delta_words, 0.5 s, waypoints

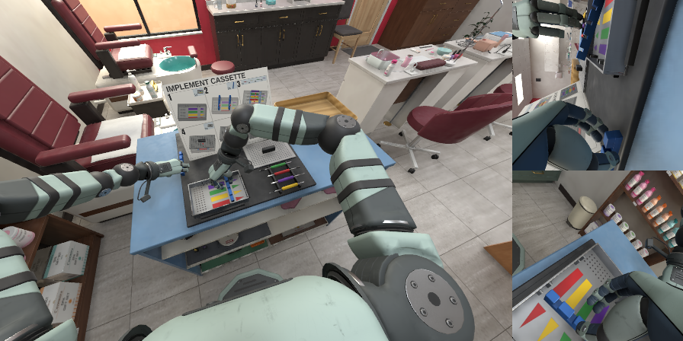R -107 522 323, 18 98 5, -92 19 -35, 21, tips 13 23 105, 20 56 105, 5 56 105, -8 34 55. L -303 561 409, -4 83 56, -94 15 -30, 22, tips 13 -22 105, 20 -56 105, 6 -57 105, -8 -34 55. Base. Camera 595, 0 81 59, 100 0 0

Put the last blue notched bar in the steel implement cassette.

R right 5 down 11 away 7 tipaway 9 tipleft 13 open 1t500500500i500500500m500500500r500500500 L left 10 down 2 away 44 tipnear 22 cw 2 tipleft 1 close 1t500500500i500500500m500500500r500500499 B500500500
